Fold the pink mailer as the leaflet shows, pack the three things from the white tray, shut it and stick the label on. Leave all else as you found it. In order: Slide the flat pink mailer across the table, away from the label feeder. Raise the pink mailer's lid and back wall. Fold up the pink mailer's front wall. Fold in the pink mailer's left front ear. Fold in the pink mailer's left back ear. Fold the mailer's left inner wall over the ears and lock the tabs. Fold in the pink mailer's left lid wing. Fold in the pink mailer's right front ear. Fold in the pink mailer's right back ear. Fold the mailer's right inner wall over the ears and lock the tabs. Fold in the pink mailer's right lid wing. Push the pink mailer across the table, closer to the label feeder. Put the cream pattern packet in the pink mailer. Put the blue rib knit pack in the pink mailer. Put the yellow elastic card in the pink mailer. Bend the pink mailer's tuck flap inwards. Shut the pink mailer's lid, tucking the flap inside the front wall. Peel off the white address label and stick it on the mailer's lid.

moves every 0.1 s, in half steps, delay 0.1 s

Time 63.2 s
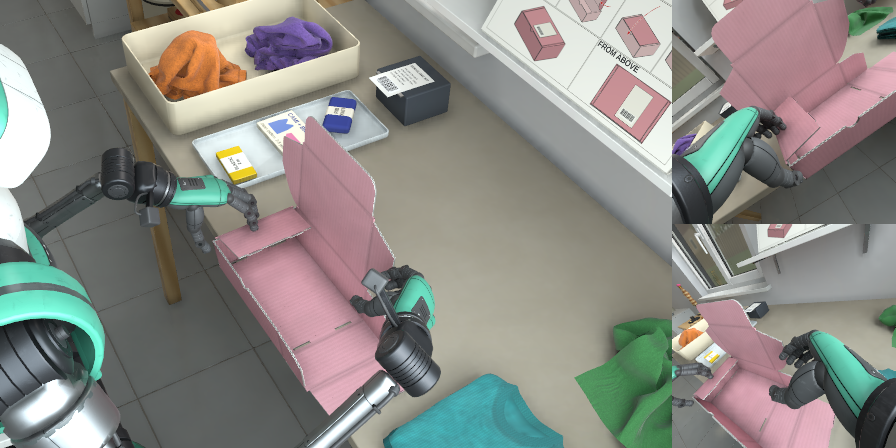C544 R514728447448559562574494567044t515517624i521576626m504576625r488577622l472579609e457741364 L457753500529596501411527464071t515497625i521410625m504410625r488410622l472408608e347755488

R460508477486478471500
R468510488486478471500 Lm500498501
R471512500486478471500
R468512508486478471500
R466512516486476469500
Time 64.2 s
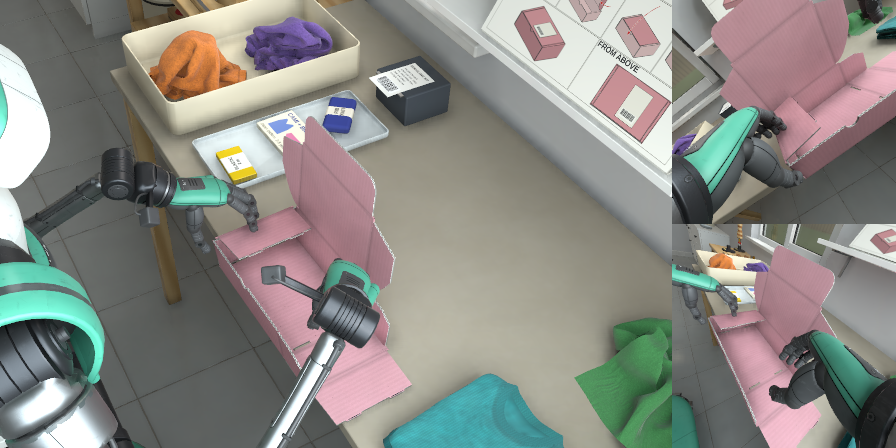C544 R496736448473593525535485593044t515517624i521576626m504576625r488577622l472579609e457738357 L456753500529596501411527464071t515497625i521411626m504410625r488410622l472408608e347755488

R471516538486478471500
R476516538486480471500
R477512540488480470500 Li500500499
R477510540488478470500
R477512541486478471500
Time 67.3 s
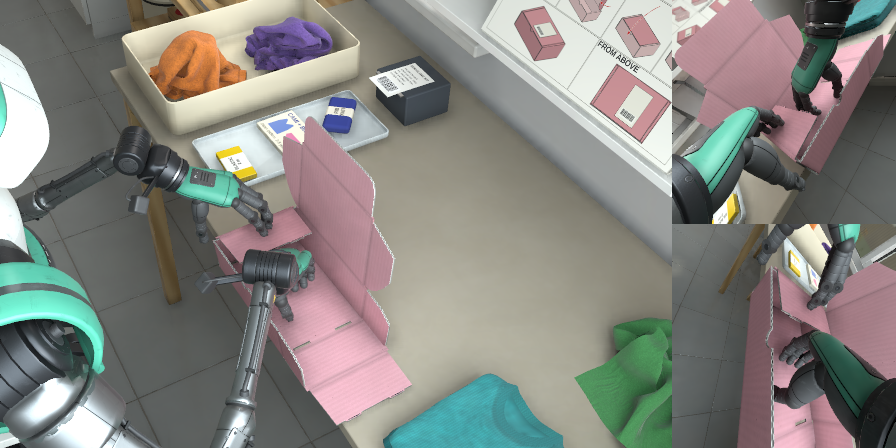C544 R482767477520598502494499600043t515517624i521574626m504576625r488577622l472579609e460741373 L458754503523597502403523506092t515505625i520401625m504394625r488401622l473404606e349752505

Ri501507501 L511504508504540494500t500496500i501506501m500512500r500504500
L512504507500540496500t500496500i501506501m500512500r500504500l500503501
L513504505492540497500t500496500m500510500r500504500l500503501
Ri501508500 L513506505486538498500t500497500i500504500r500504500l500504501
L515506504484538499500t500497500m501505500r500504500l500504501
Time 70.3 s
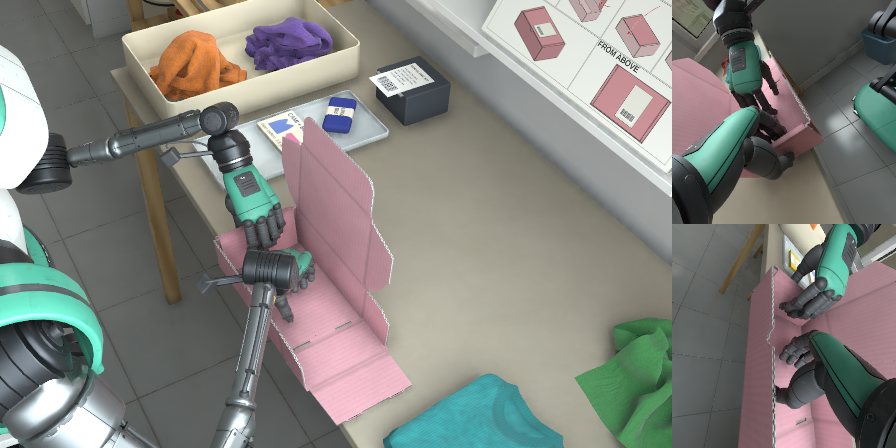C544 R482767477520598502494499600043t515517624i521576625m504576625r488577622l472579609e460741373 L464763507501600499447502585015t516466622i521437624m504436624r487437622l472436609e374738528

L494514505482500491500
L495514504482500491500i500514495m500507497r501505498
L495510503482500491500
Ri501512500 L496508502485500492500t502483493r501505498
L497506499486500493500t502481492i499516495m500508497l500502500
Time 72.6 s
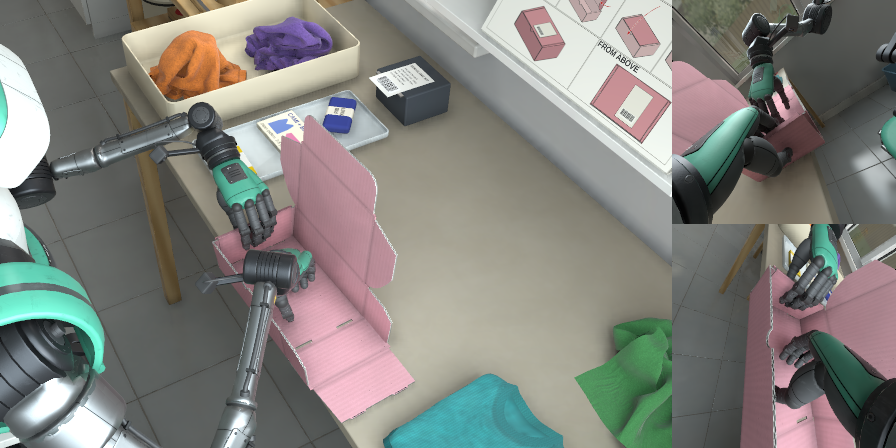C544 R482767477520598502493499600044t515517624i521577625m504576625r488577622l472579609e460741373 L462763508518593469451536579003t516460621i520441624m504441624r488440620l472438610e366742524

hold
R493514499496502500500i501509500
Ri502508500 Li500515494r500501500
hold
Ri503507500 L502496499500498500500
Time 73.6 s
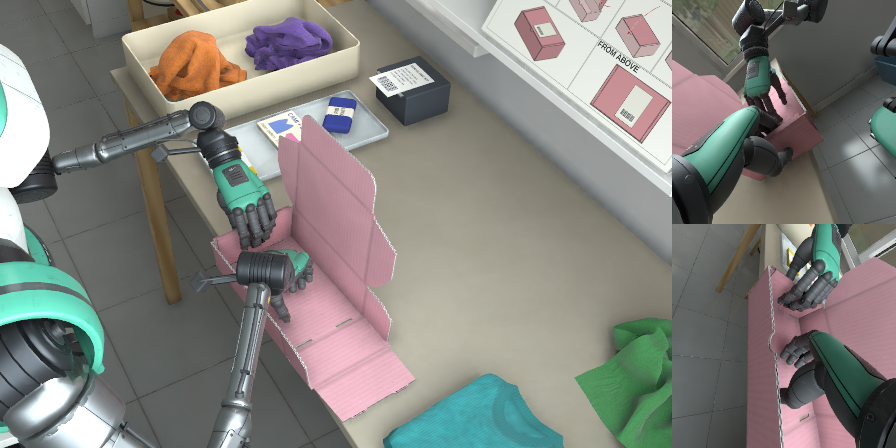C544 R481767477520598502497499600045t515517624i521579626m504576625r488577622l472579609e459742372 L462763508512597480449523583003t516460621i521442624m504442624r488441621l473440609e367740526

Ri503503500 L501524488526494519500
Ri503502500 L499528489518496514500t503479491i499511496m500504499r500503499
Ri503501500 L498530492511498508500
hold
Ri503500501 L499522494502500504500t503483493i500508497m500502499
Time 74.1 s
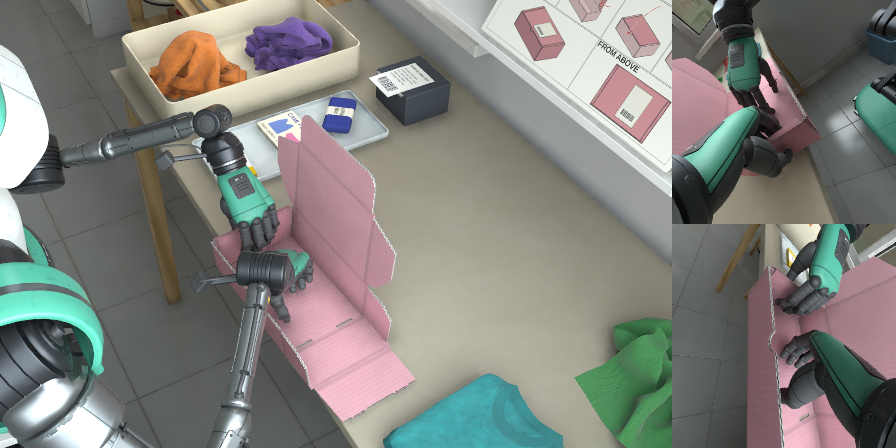C544 R481767477520598502497498600045t515517624i521580625m504576625r488577622l472579609e459742372 L462765507501600500444500583004t515462621i520443623m504442623r487442621l473441609e371738528

Ri502499501 Lt501494498i500503499m500501499r500501500
Ri501498501 Lt500501500i500499500m500499500r500499500l500499500
Lr500498500l500498500
Ri501497500 Lt501501500i500498500m500497500r500497500l500497500
Lt501501500i500497500m500497500r500497500l500497500
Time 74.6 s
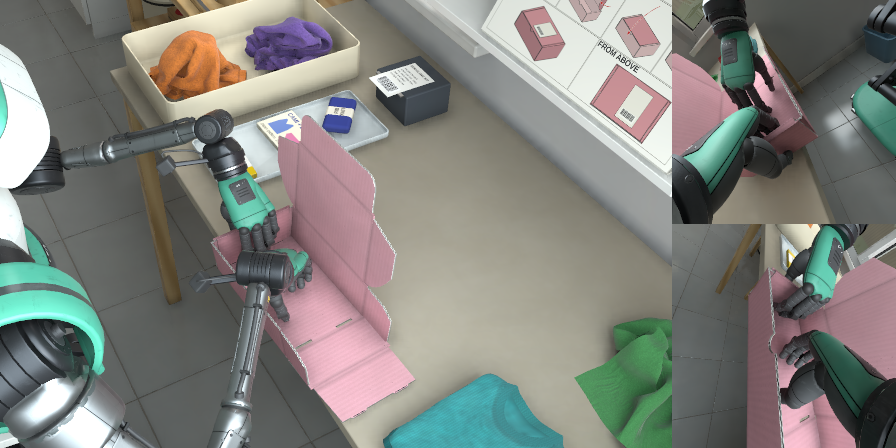C544 R481767477520598502497498600045t515517624i522579626m504576625r488577622l472579609e459742372 L461767506499600501444498583007t514464622i520442623m504442623r487442621l473440609e371738527

Ri501497500 Lt501504500i500494500m500494500r500493500l500494500
Ri500496500 Lt501508501i501493501m500494501r500492501l500491500
Lt501509502i501494502m500494502
Ri500495500 Lt500506502i501496502
hold
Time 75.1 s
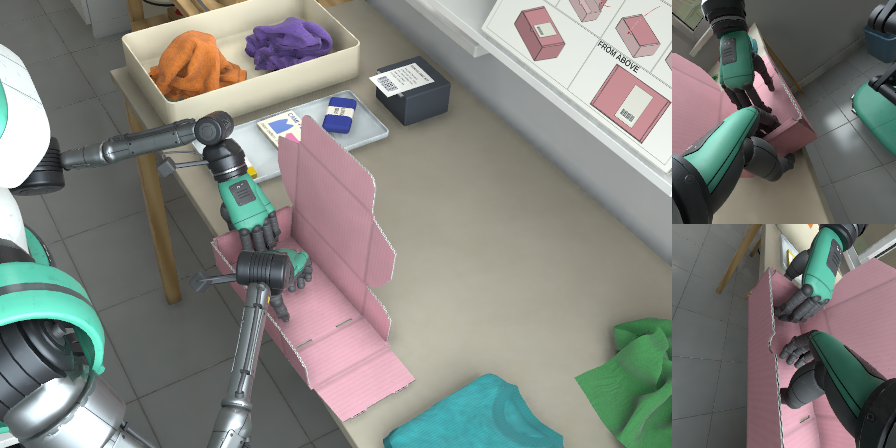C544 R481767477520598502497498600045t515517624i522579626m504576625r488577622l472579609e459742372 L461767506499600501444499583022t515472623i521435624m504434624r487433621l473431609e371739527

Ri500494500 L501498502i500499500m500499500r500499500l499500500
L501494502m500499500l499500500
Ri500494500 L502478499i500499500
Ri500493500 L502460499
L501434502
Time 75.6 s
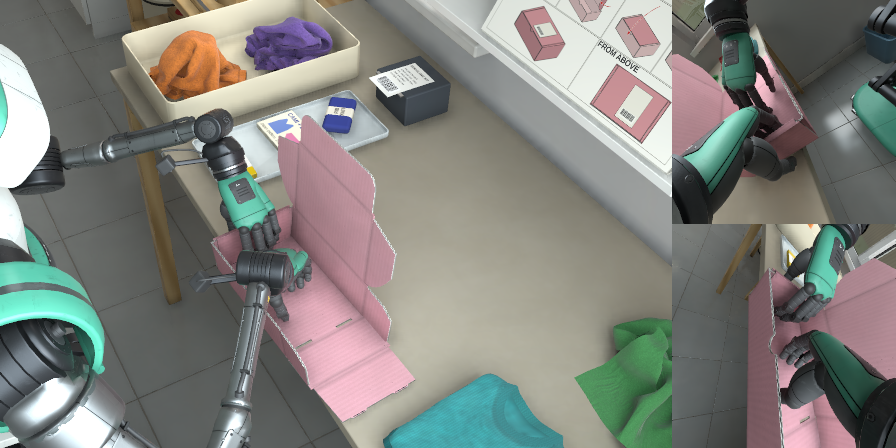C544 R481767477520598502496498600045t515517624i521578626m504576625r488577622l472579609e459742373 L461765506499600501444499583027t515475624i521432625m504432625r487431622l472429609e371738528

L499418507
Ri501493499 L499428521
Ri501492499 L496454535
L498490528
L500516513
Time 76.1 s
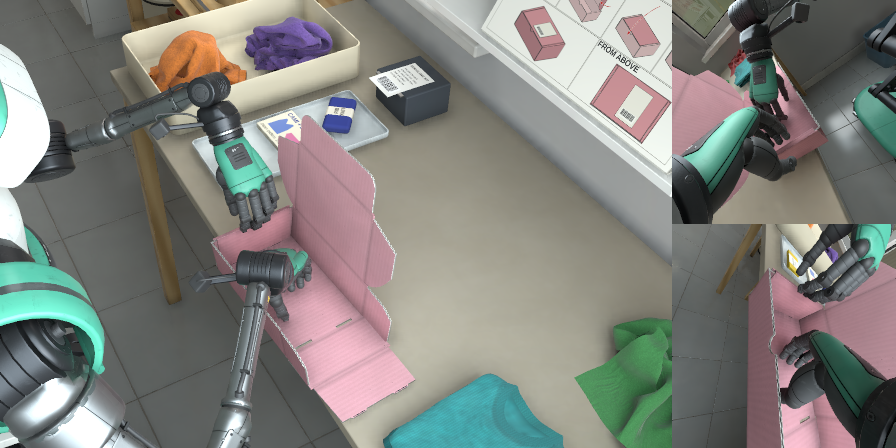C544 R481767478520598503496498600044t515517624i521578626m504576625r488577622l472579609e459742373 L461749510500600501444499583027t515475624i521432625m504432625r487431622l472429609e374733532

Ri500492499 L502526499
L502522499
Ri500491499 L500522500
Lm500497502
hold
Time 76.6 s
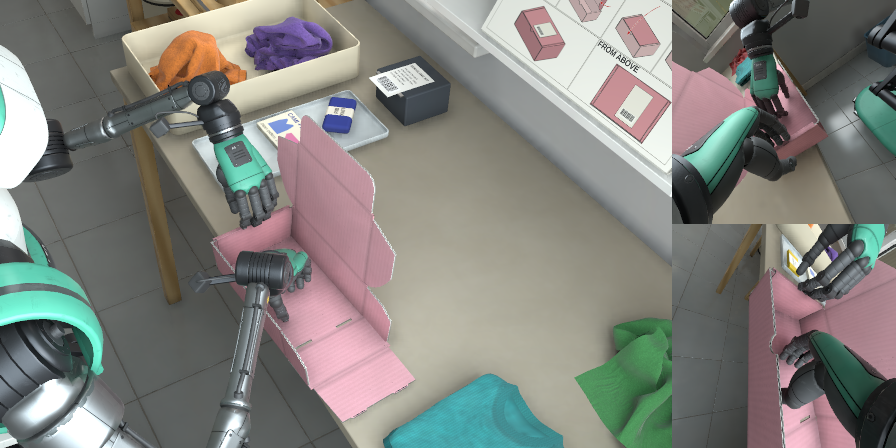C544 R481767477520598502497498600044t515517624i521577625m504576625r488577622l472579609e458742373 L461751511501600500444500583026t515475624i521433624m504434624r487431622l472429609e373734532

Li500497501
Li500497502m500495503
Li500496502
hold
Lm499494503
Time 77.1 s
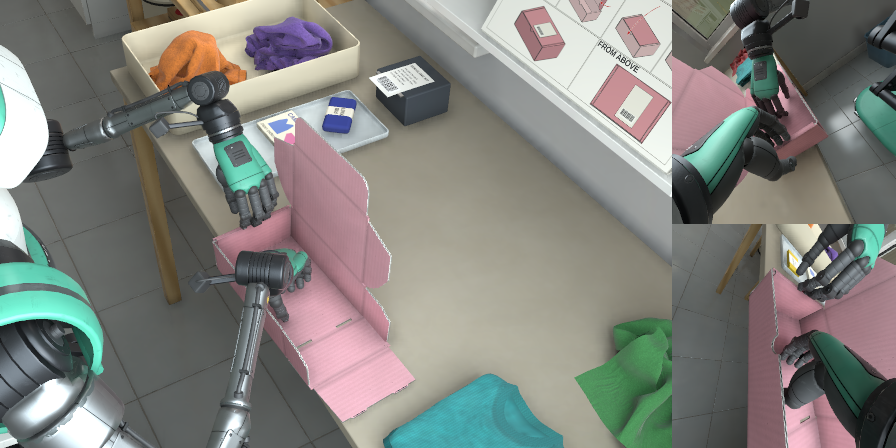C544 R481767477520598502496498600044t515517624i521576625m504576625r488577622l472579609e458742373 L461751511501600500444501583026t515475624i521433625m504434624r487431622l472429609e373734532

L501516502t500501500i500495501m499493503r500499500l500499500
L501500502
L499484503500498504500i500495501m500493503
L499478507494494501500
L496482515488488497500i500502499m501500500
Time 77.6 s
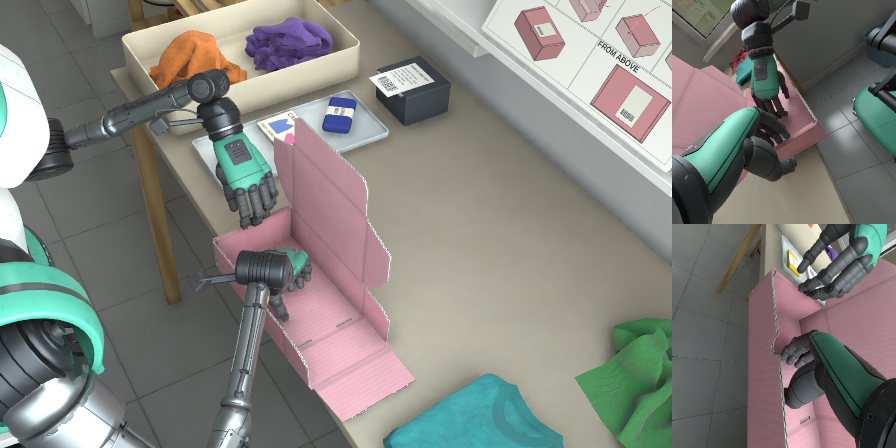C544 R481767478520598502496498600043t515517624i521575625m504576625r488577622l472579609e459742373 L461749512500600500444500583032t515475624i521428626m503428627r487430622l472429609e374733532

L491490524480482494500m500504498
L488494530472478493500
L489498534469476490500
L490500536469476490500e460522481
Ri501494499 L488500536470476492500
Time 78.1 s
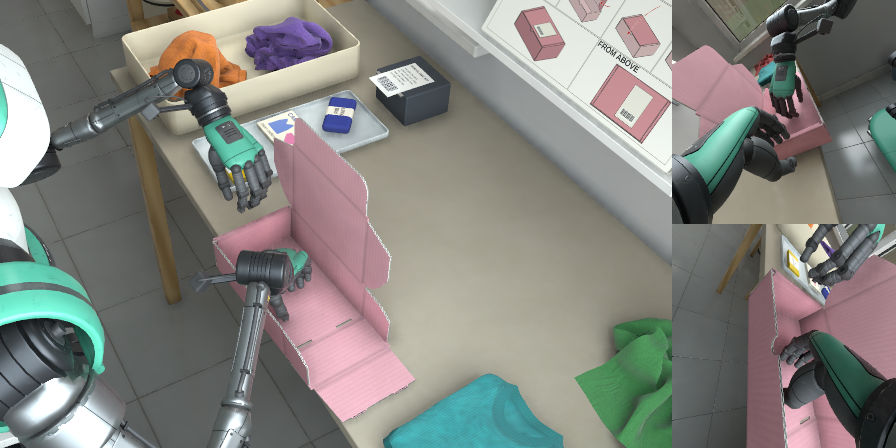C544 R481767478520598502496498600043t515517624i521575625m504576625r488577622l472579609e459742373 L459746517507598481432519571030t515475624i521430625m504430625r487430622l472429609e366736531

Ri501495500 L489500538470476492500
L489500543470476492500
L492500548470478492500
Ri500495500 L496496553478484495500
L508492554488490497500
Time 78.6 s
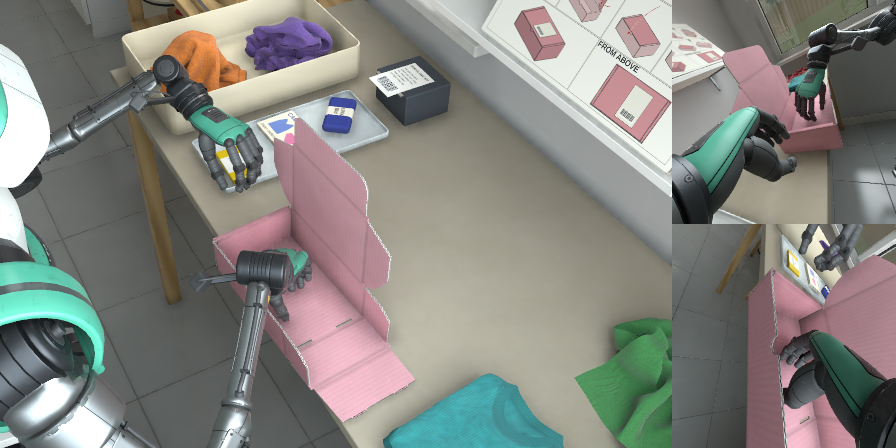C544 R481767477520598502496498600043t515517624i521575625m504576625r488577622l472579609e459742373 L456745527521588458422541547030t515475624i521430625m504430625r487430622l472429609e358740526

L539486559
L570484560498498501500
L590486533
Ri500496499 L590492495
L561496465503494501500
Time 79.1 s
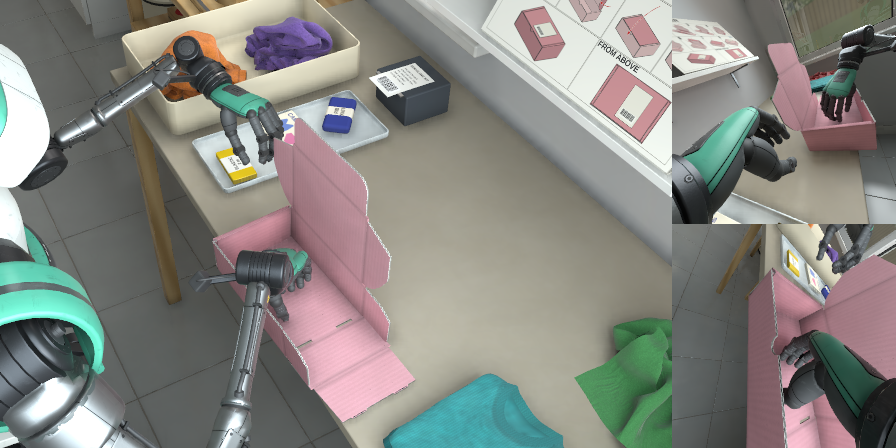C544 R481767478520598502496498600043t515517624i521575625m504576625r488577622l472579609e458742373 L467742540524585453420545540030t515475624i521430625m504430625r487430622l472429609e372735531

Ri500497500 L524498451501488502500
L479502446497476504500
L453502447496466506500
L452504450496462506500
L468502451496462506500
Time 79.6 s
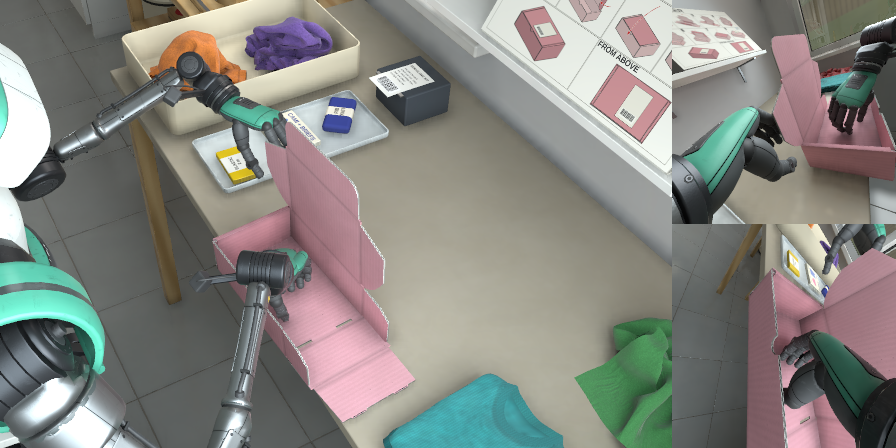C544 R481767477520598502496498600043t515517624i521575625m504576625r488577622l472579609e459742373 L471742530529585456414543527030t515475624i521430625m504430625r487430622l472429609e366740526

Ri501500500 L483500450495462504500
Ri501503501 L494498450495462504500i501500500
Ri501505501 L502498453495462504500
Ri500507501 L510498456495462504500
Ri500508501 L519496460495462503500i501498501
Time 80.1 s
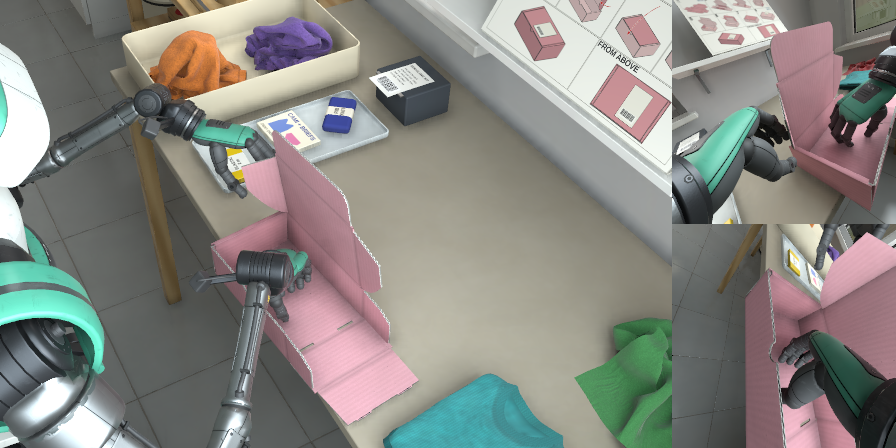C544 R481767477520598502496499600040t515517624i521570624m504576625r488577622l472579609e459742373 L466742519538585464408540497029t515475624i520432625m504430625r487430622l472429609e351746518

Ri500509502 L527496463494462501500i501497501
R503512496i500510502 L531496468495462498500e533534434
Ri501511502 L534496469495462498500i501496501
Ri501511501 L538500473493462499500
Ri501512501 L544502477493460499500i501495501e544518439
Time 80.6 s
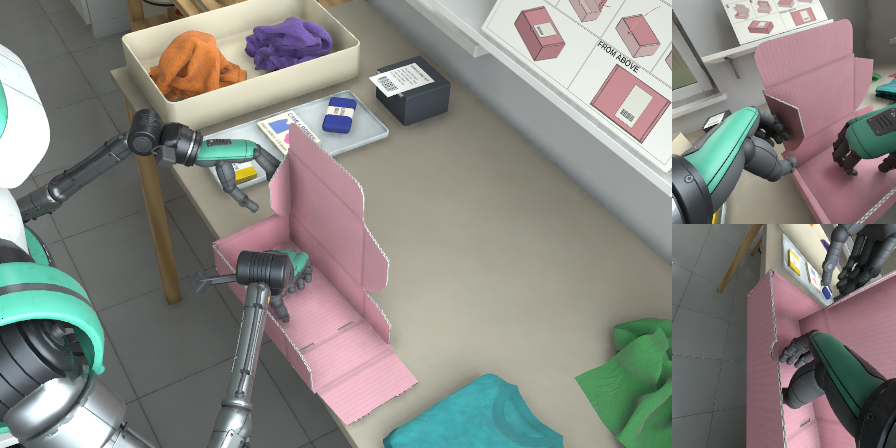C544 R481767477520598502496499600041t515518624i520571625m504576625r488577622l472579609e459742372 L472741510549584476416538462029t515475624i521433625m504430625r487430622l472429609e355753503

Ri501513501 L550506483495460498500i501496501e545508464
Ri501513502 L552508489495462498500e545502483
L543508493497472499500e539500495
L530504497497484499500e527498501
Ri502509501 L515504499
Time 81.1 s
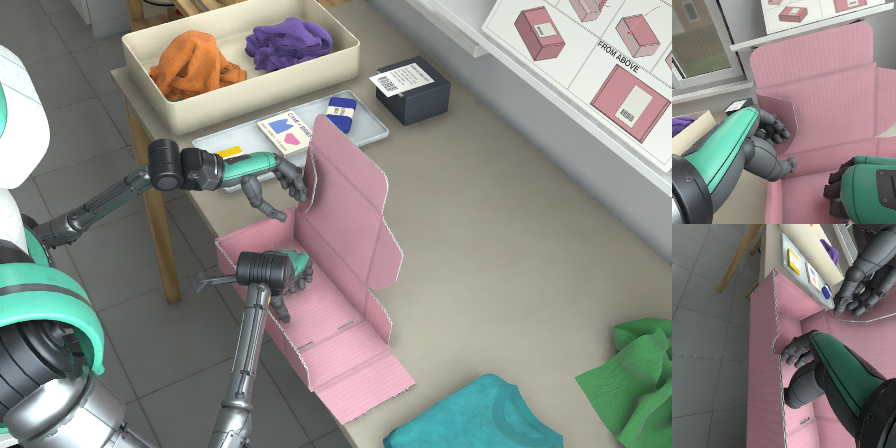C544 R481767477520598502497499600043t515518624i520576625m504576625r488577622l472579609e459742372 L482741506557582488433537436030t515475624i521430626m504430625r487430622l472429609e366755494

L504502500
Ri503509500 L493502503503508501500i500499499
Ri503508500 L481500507504518503500
L466498512504530505500i500500499
L458498513506536504500
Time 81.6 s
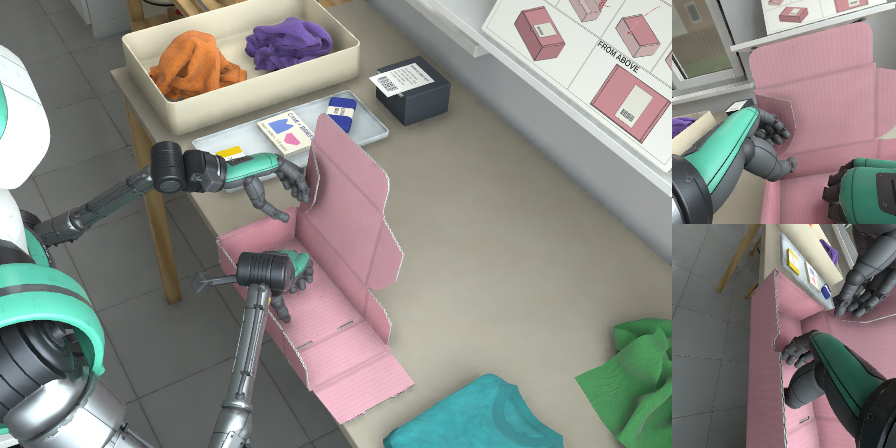C544 R481767477520598502497499600044t515517624i520578626m504576625r488577622l472579609e459742372 L483741506557582488432538437030t515475624i522430625m504431625r487430622l472429609e365755497

Ri503507501 L457498516506540504500
Ri503507501 L460498519506542504500
L467500524505542502500i499500501
Ri503505501 L472504529505540502500
L480504532504538500500
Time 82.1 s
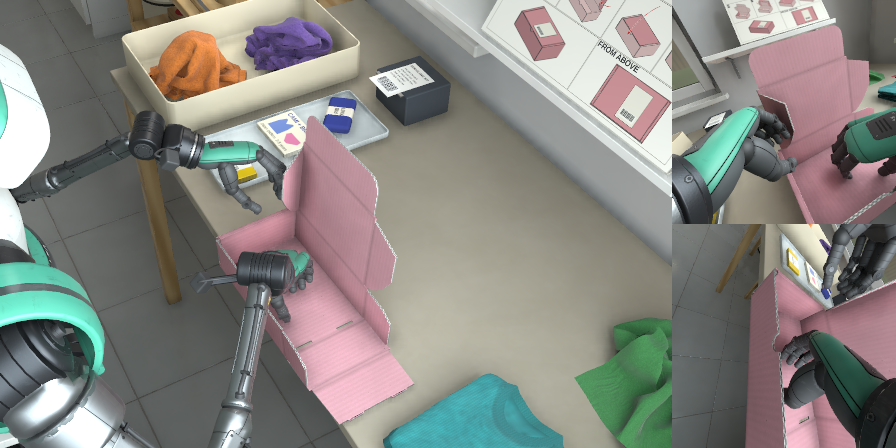C544 R481767477520598502497498600045t515517624i521578626m504576625r488577622l472579609e459742372 L472740510548584475414539466030t515475624i521430625m504430625r487430622l472429609e351747516

Ri502504501 L486502531503536501500i500501500
L484500532502528499500
L472500529502520499500
Ri502504500 L444500502
Ri502503500 L425500476500504500500
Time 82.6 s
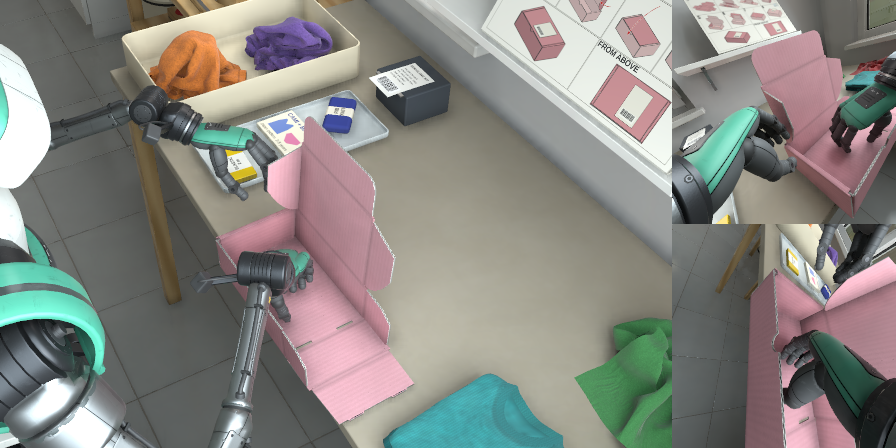C544 R481767477520598502497498600044t515517624i521578626m504576625r488577622l472579609e459742372 L467741517540585467409540490030t515475624i521430626m504430625r487430622l472429609e344736529

L443500474
L477500489
hold
Ri502501501
Ri501501501
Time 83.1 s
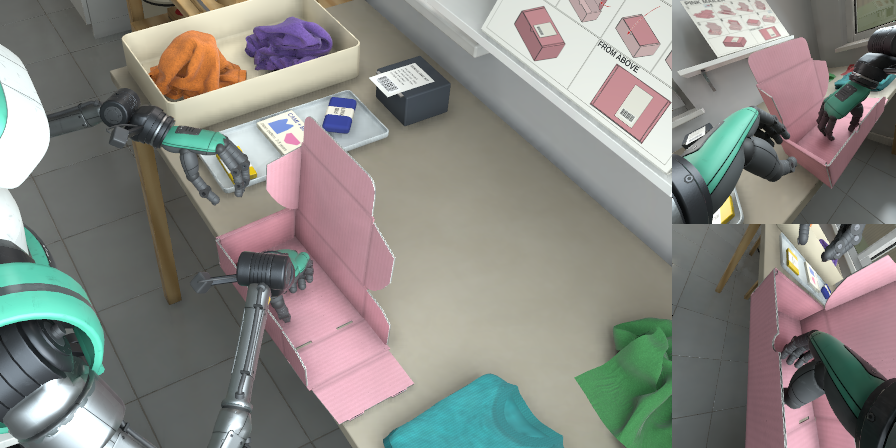C544 R481767477520598502497498600044t515517624i521578625m504576625r488577622l472579609e459742372 L455741514540585466409540493030t515475624i521431626m504430625r487430622l472429609e333732527

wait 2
L501502502
Ri502501500
hold
Ri502500500
hold
R496500497t500504500i500496500m500496500r500496500l500496500 L499500498506506504500t500506500i500495500m500495500r500494500l500494500
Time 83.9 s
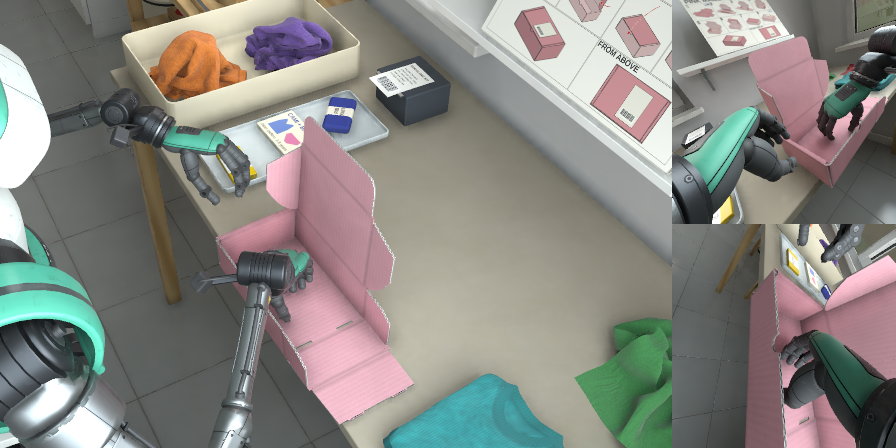C544 R481767477520598502497498600044t515517624i521578625m504576625r488577622l472579609e459742372 L455741514539585466408540493030t515475624i521431626m504430625r487430622l472429609e333732527

R496478497 L497498495518514509500t500507500i500493500m500493500r500493500l500493500
R511458486495492504500i500495500 L496498491527520511500
R536446468495478509500t500503500i500499500m499500500e530474493 L496498486532522512500l500497500
R555450448494466511500t500511498i500495499m500498499 L497498484533522513500
R561448441495462513500t500501500i500499500m500500501 L500498480531522514500
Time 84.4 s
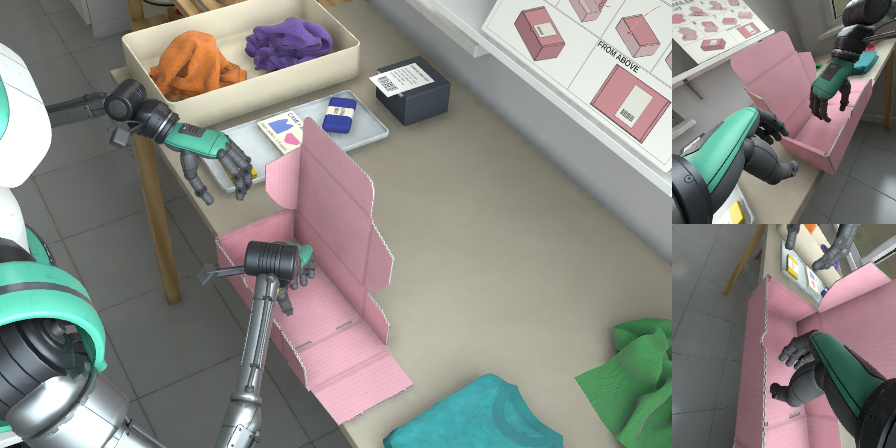C544 R484760474517599500490501599036t515521624i521573625m504572625r488573622l473575609e462739372 L454741513530593476406533510043t515482624i521424626m504424625r487423622l472422609e337728533

R562448440496462515500t500498500 L503500479531522514500
R561448441497466517500m500501501 L506500475531522514500
R551458448499472516500 L509500472530522512500
R537472461501482515500 L512502468528520513500
R522486472500494513500 L516504464527518511500
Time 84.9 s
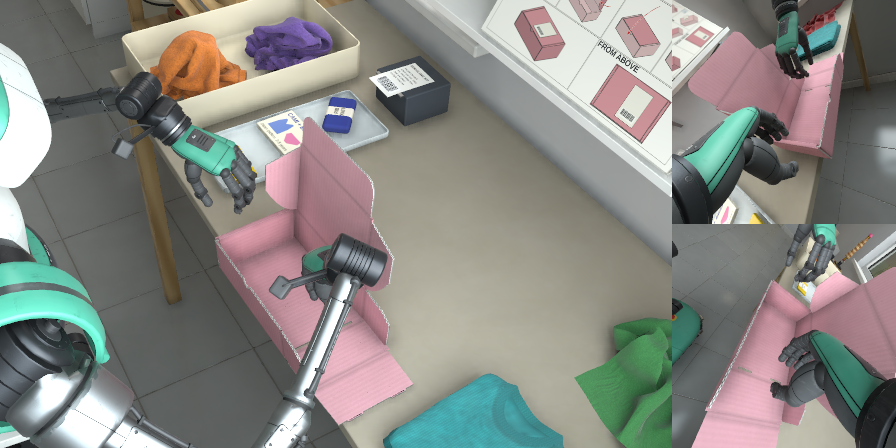C544 R497748460506600501462501592035t515522624i521572625m504572626r488573622l473575609e471729369 L454741509516599497407516533043t515482624i521424626m504424625r487423622l472421609e349725539

R512494479501506513500 L519504460522516510500
R507498481504516514500 L520504458517514508500
R501500479505522515500 L522506457511510506500
R498500481508528516500 L534510455508506503500
R495500480508534516500 L554514455
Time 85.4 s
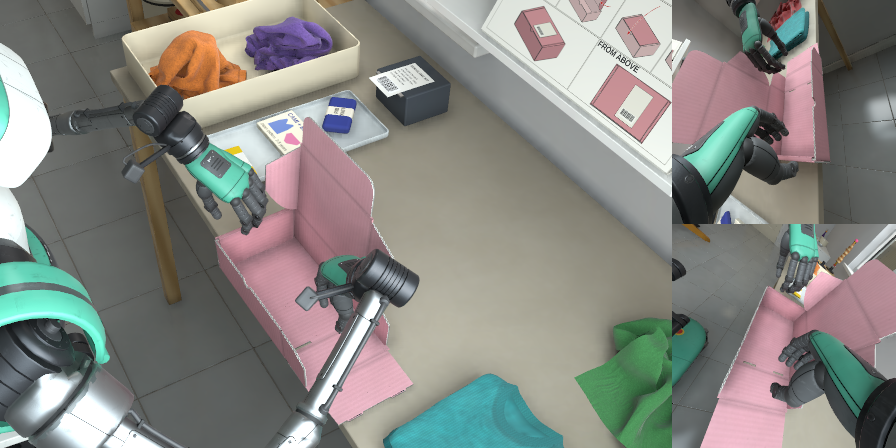C544 R501746453492600505465493594035t515522624i521572625m504573626r488573622l473575609e470729366 L459743499507598516413498549043t515482624i521424626m504424625r487423622l472421609e367728538

R495500480507536514500 L569530459
R494500483509538514500 L572552471
R492500484509538514500 L557572484
R491500485509538514500 L531584496
R491500485508536512500 L509582500
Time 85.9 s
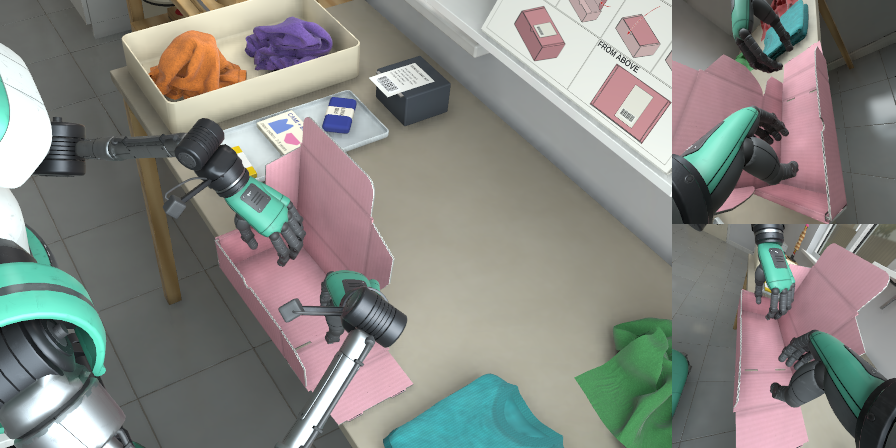C544 R499746449482597517498483598035t515522624i521572625m504573626r488573622l473575609e463732355 L475753490506598518413496550043t515482624i521424626m504423625r487423622l472421609e381733530

R489500485508536512500e458514467 L500568500
R489500485506538513500 L498552501
R489502485506538513500 L498538501
R491502485508538512500 L498524501
R490502487508538512500
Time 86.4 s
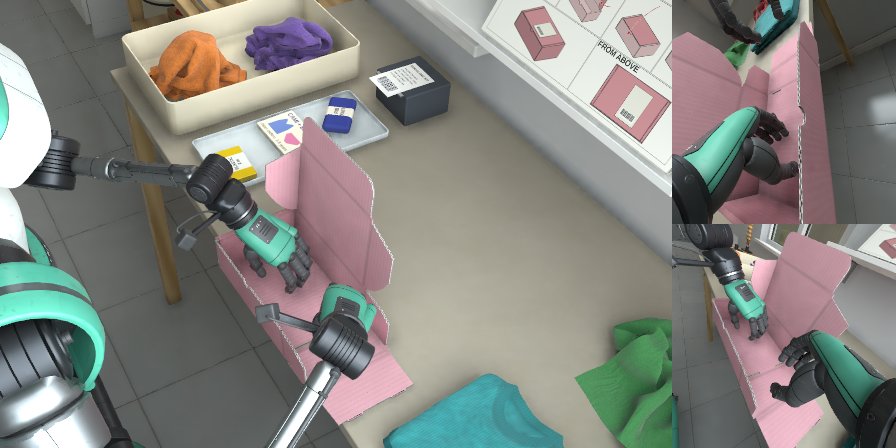C544 R497746445479593530533478592035t515522624i521572625m504573626r488573622l473575609e452735346 L476768490508598518413498550043t515482624i521425625m504423625r487423622l472421609e377737528

R490500489508538512500
R490500489506538513500 Li501497501
R490502487506538513500e447518490 Li502497501
R488502488507538510500 Li502496501
R488500488507536510500
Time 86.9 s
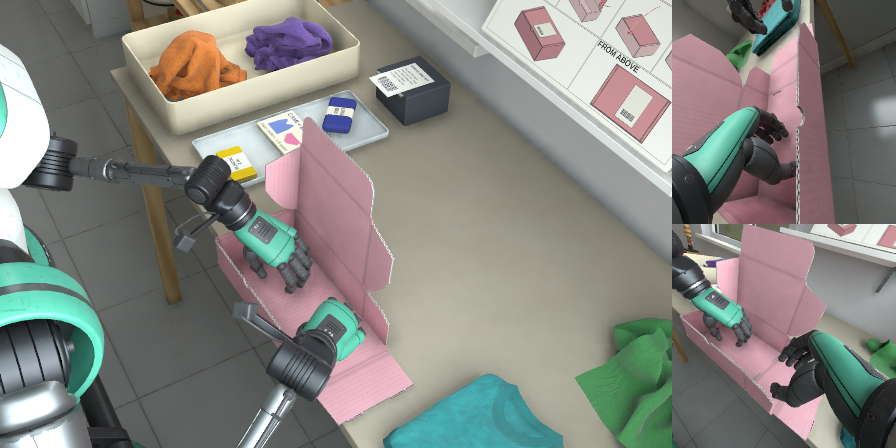C544 R494746442482588543565478573035t515522624i521572625m504573626r488573622l473575609e439738340 L476768490509598517413500550042t515482624i520426625m504423625r487423622l472421609e377737528

R488500488505534511500 Li502495501
R489502490504528509500
R489502492503522505500
R493502494502514504500 Li502495501
R495504498501508502500
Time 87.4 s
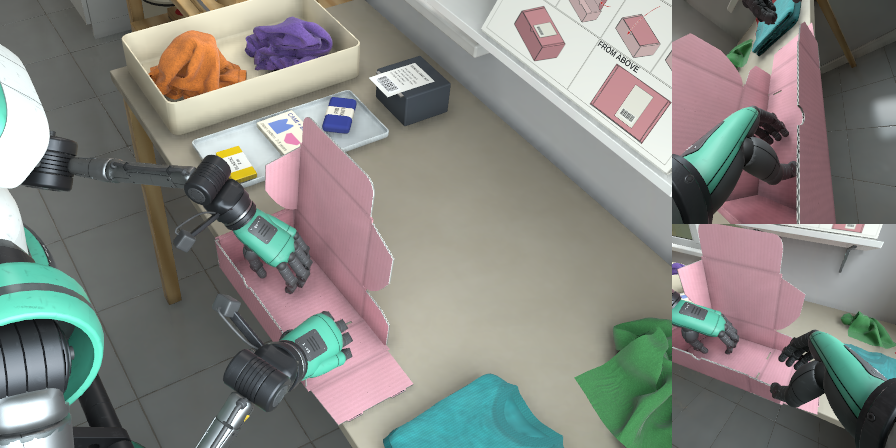C544 R491746439489585552584480551035t515522624i521572625m504573626r488573622l473575609e426742340 L476768490509598517413500550043t515482624i521425625m504423625r487423622l472421609e377737528

R496518500 Li502494501
R495536503
R494552505
R494560507
R496550506 Li501494502
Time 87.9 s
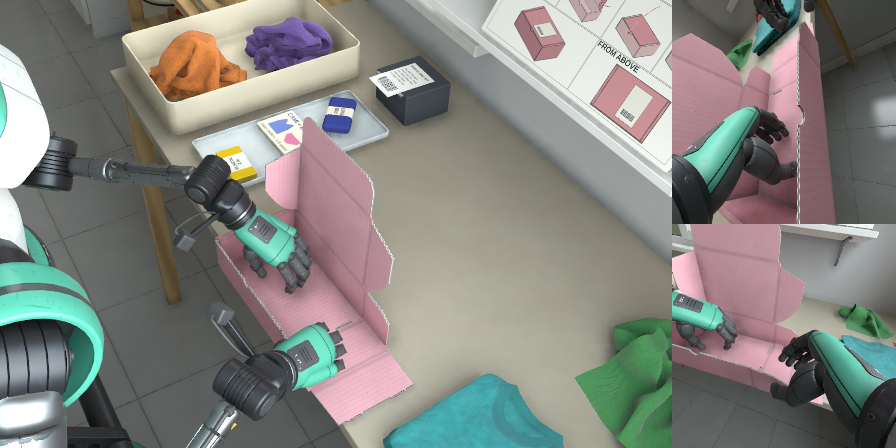C544 R489752439490585552586481548035t515522624i521572625m504573626r488573622l473575609e420743341 L476768490509598517413500550043t515482624i521425625m504423625r487423622l472421609e377737528

R499526503 Li501493502
R501508502
hold
Li502492501
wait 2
R505500502
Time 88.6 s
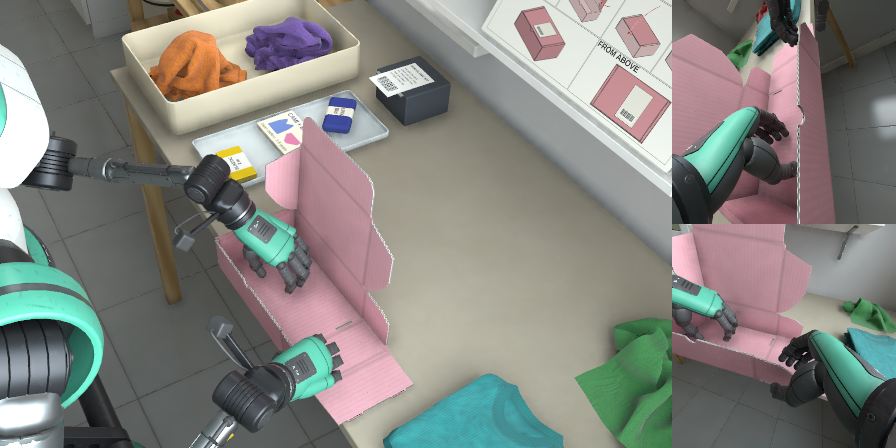C544 R488759439490585552586481548035t515522624i521572625m504573626r488573622l473575609e417743341 L476768490509598517413500550043t515482624i521425626m504423625r487423622l472421609e376737528

Li502491500
hold
hold
Li502491501
R503504501t500502500i500498500m500497500r500497500l500497500
R508522503t500504500m500498500
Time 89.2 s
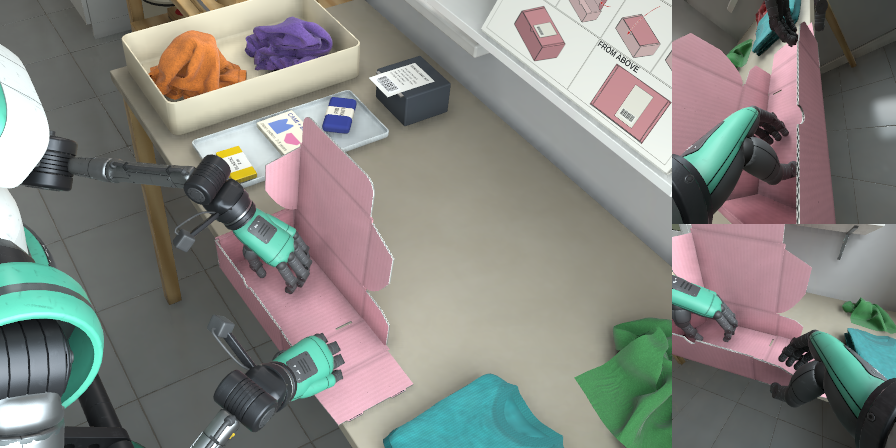C544 R488759440490585552586481548035t515522624i521572625m504573626r488573622l473575609e418743341 L476768490509598517413500550043t515482624i521424625m504423625r487423622l472421609e376737528

R519536507499502503500t501513498i499494499m500496499r500497500
R540528523498502505500t500501500i500499500m500499500
R554510541499502507500t500509498i500495499m500496499
R550500556497498508500t499494501i500501500m500500501
R535500565493496510500t499496501 Li502491502
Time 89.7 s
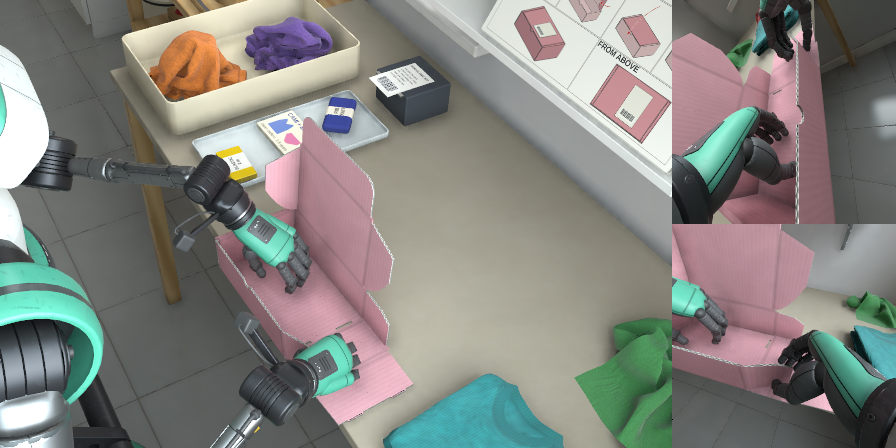C544 R496764445487585552587484547025t515528623i521567625m504568625r488570622l473572609e424746346 L476768490509598517413500550043t515482624i521424625m504423625r487423622l472421609e376737528

R510498573488496508500t499494501i500503501m500502500
R486498575483496506500t500497501i500501501 L498520501
R464500570479496499500 Li502490501
R452500558477498493500t502500500
R444500540479496488500t502502500 Li502489501
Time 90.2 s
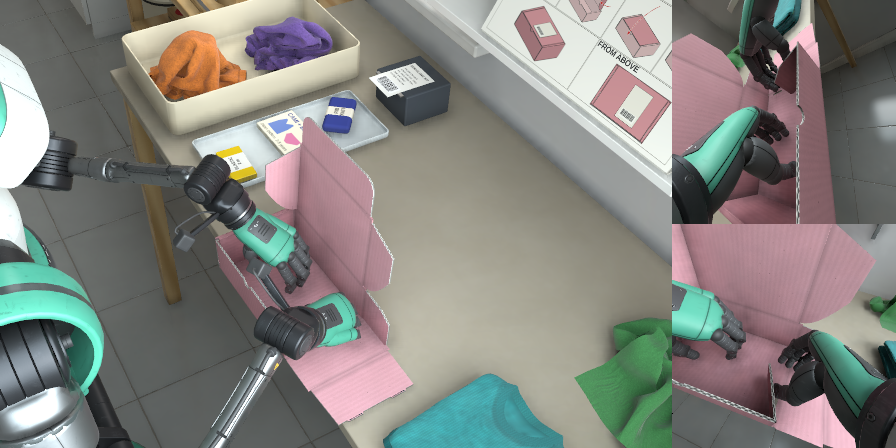C544 R494764463482590539585495552032t513522625i521569626m504570625r488570622l473572609e438750362 L476768490509598517413500550043t515482624i521425626m504423625r487423622l472421609e376737528

R448500522483496488500
R483500506496498495500t502501500
R521500492507502506500 Li501489500
R556504465518504509500
R576504440524504513500 Li501489500
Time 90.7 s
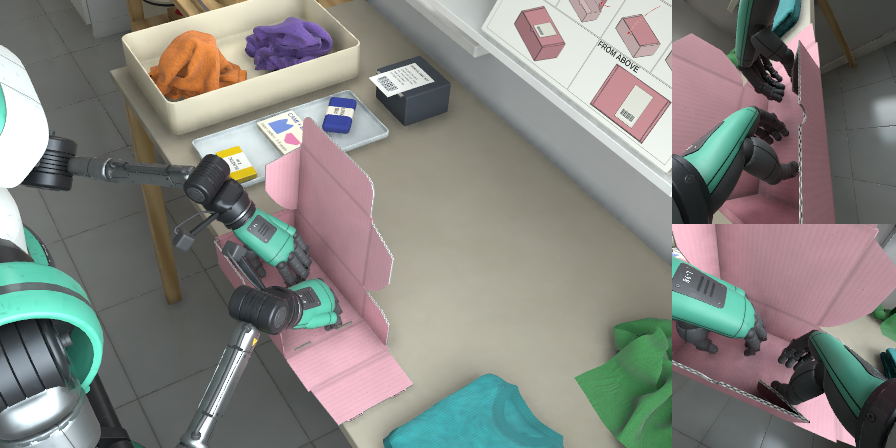C544 R489763466484593534584495553030t516524625i521569626m504570625r488570622l473572609e438751366 L476768490509598517413500550043t515482624i521424625m504423625r487423622l472421609e376737528

R582500422519504513500
R582498420510502511500t499500500 Li502489501
R592498437497500512500
R606496462489500514500
R608496500487502510500
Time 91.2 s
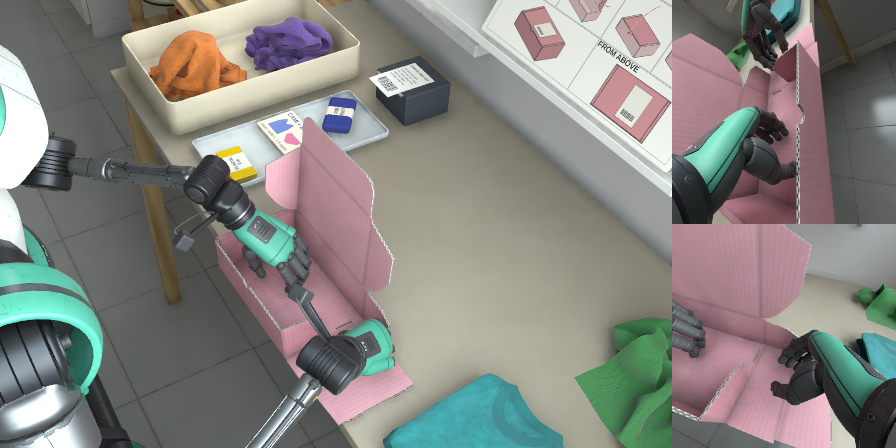C544 R510763448475587542586499552030t515524625i521569626m504570625r488570622l473572609e443746356 L476768490509598517413500550044t515482624i521424625m504423625r487423622l472421609e376737528

R589504535490502507500
R537508564
R484508569 Li502488502
R449504533
R439502489501502497500
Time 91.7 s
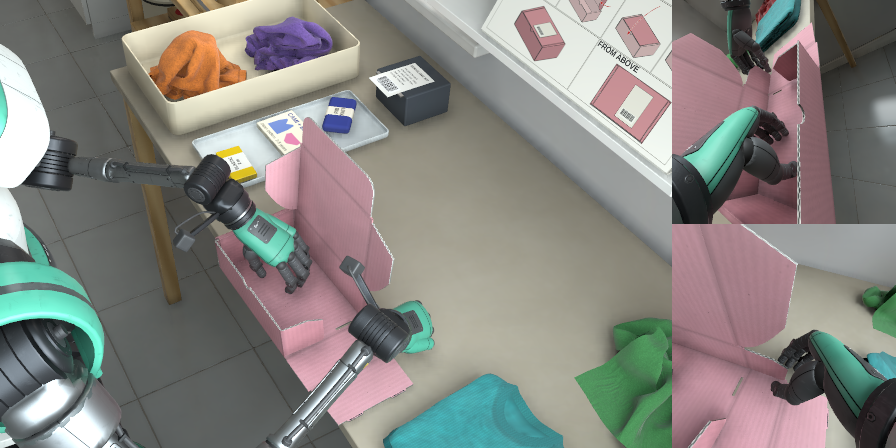C544 R520763459471588538586506551030t515524625i521569626m504570625r488570622l473572609e457742369 L476768490509598517413500550043t515482624i521424625m504423625r487423622l472421609e376737528

R435500471503508496500
R430500482502512495500
R428502507501516488500
R430502530500518482500i500497499
R441502552499520478500
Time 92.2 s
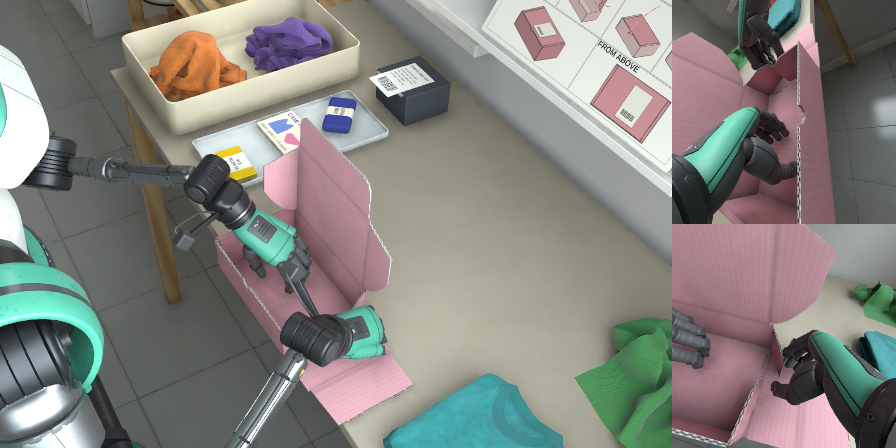C544 R503763456482589541591499542031t515524625i521571626m504570625r488570622l473572609e444747360 L476768490509598517413500550043t515482624i521425626m504423625r487423622l472421609e376737528

R458502566498520477500i500497499 Li502487500
R481504577497518475500
R499504578497512475500
R503504554499506483500
R503502516500502496500i501500500
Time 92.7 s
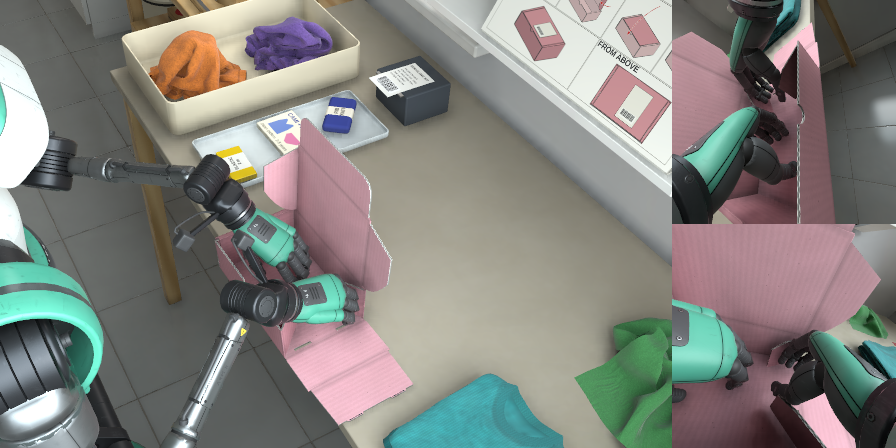C544 R497763473507591540594480528029t515524625i521568625m504570625r488570622l473572609e435754372 L476768490509598517413500550044t515482624i521424625m504423625r487423622l472421609e376737528

R505500463501494513500 Li501487501
R507498421503486525500i501501501
R527494403502482528500i500502501
R545488404502484523500t500497500i500504501m500503501r500503500l500503500
R541484419507488519500t500492500i499509500m500508500r500509500l500508500
